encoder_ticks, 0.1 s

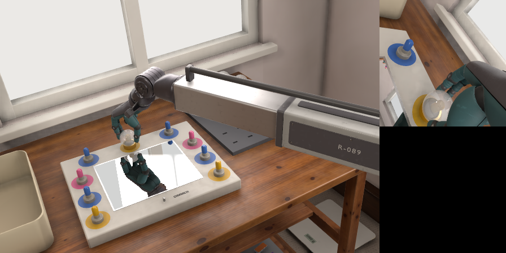R joints -5 92 260 0 -54 -1, 897 92 852, 2 -1 -100, 99 11 1, 41, tips 14 17 122, 25 73 123, 6 73 123, -8 29 64, -17 31 57. Torso joints 526. Base. Camera 13 777 1566, 57 -62 -54, -77 -63 -10
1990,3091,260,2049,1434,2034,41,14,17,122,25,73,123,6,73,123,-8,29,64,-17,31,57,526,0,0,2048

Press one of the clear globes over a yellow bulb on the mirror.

1990,3083,260,2049,1436,2033,26,19,56,106,22,52,118,5,52,115,-8,29,63,-16,31,58,525,0,0,2048
